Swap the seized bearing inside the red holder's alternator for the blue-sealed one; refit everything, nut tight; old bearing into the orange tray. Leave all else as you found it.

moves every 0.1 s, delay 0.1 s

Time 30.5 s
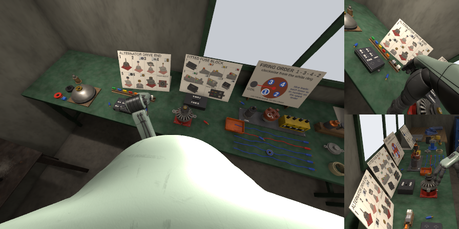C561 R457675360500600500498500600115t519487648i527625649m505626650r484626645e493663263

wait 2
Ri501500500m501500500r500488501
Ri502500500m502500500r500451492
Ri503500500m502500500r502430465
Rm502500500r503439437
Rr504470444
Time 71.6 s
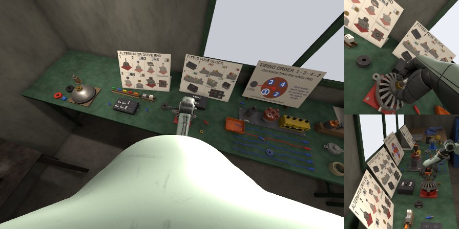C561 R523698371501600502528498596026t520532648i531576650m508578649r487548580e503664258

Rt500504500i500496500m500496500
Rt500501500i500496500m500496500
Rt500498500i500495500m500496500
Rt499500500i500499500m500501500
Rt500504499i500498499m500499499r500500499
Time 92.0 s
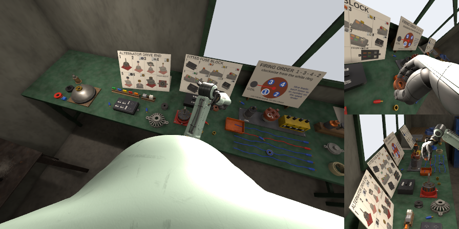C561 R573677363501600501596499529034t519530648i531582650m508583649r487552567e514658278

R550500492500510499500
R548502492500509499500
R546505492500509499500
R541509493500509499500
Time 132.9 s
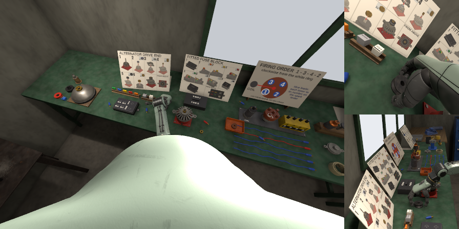C561 R486725397501600502527498596064t520514649i531599650m508595650r487549579e495658281

Rt500504500i500495500m500495500
Rt500504500i500495500m500495500
Rt500504500i500495500m500495500
Rt500504500i500494500m499500500
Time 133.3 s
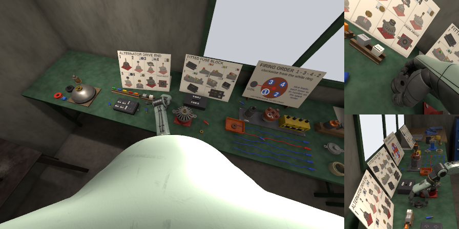C561 R486725397501600502527498596055t520518649i531593650m508590650r487549579e495658281

Rt500504500i500494500m500501500
Rt500505500i500494500
Rt500505500i500499500
Rt500505500
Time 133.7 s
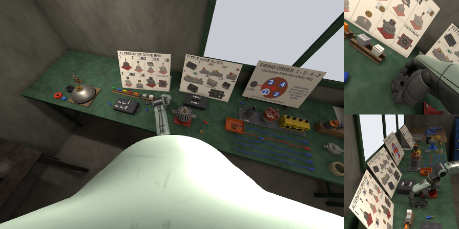C561 R486725397501600502527498596049t520521649i531588651m508590650r487549579e495658281

Rt500501500i500497500m500499500
Rt500508499i499493499m500495499r500500499
R500499500t501515497i499489498m500492498r500500496
R500489500t501520496i499488497m499491497
R500476500r500500496
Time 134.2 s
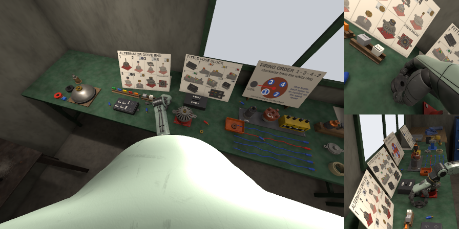C561 R486725397501600502527498596045t520524649i531586650m508588650r487549577e495658281

R501462501t502519496i499488497m499490497r500500497
R502454499r500500497
R505452497i498489498r500500497
R507456496r500501497
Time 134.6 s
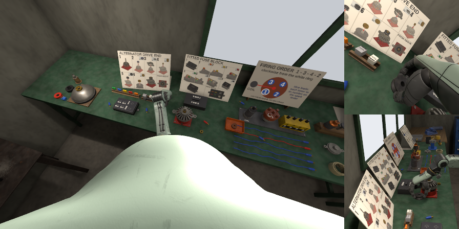C561 R487708397501600503527497596043t519524648i531585650m508588650r487549573e495658280

R511462493
R514466490r500501497
R518470488
R521474486
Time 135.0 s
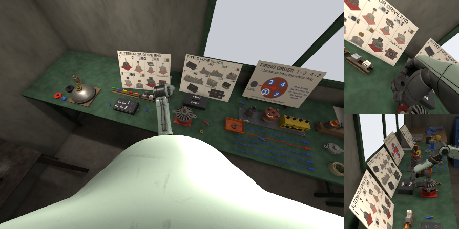C561 R492692393500600503527497596043t520525648i531585650m507588650r487550570e497659279

R525478483r500501498
R528482481
R532488478
R535492476
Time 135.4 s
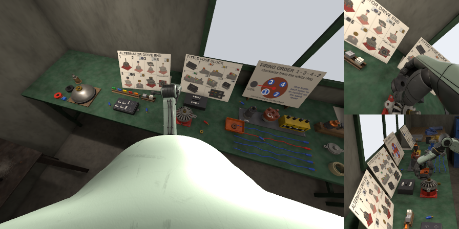C561 R503683385500600503527497596043t520525648i531585650m507588650r487551567e500660274

R537495474
R536498475
R529500480
R521500486
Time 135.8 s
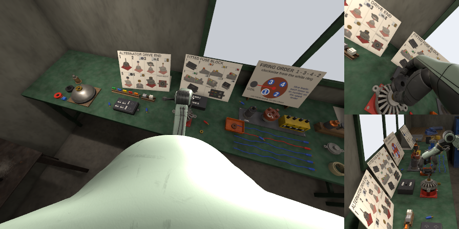C561 R519682374500600503527497596043t519524648i531585650m507588650r487551567e503662266

R511499493
hold
hold
hold
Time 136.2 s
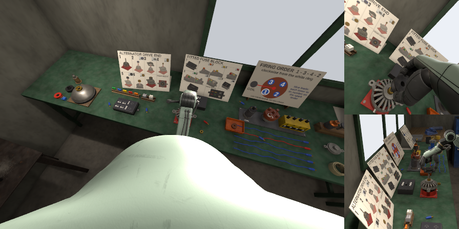C561 R523682371500600502527498596043t520525648i531585650m507588650r487551567e504663263

R500502500
R500506500
R499508500
R499506501
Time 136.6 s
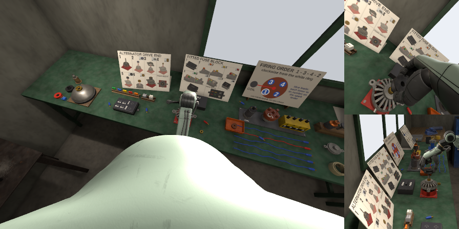C561 R523684371500600502527498596043t519525648i531585650m507588650r487551567e504663263

R500502500
hold
hold
hold
R500507500
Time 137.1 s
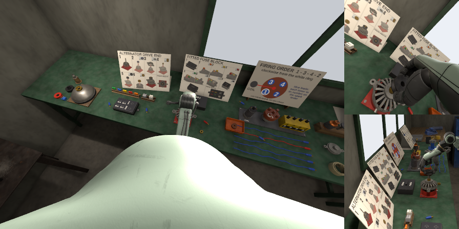C561 R523686371501600502527498596043t520525648i531585650m507588650r487551567e504663262

R500515500
R499516500
R499513499
R500511499
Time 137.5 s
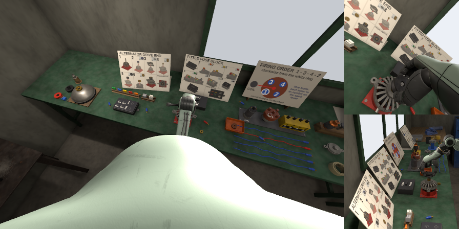C561 R523691371501600502527498596043t519525648i531585650m507588650r487551567e504663260

R500508499
R500504499
hold
hold
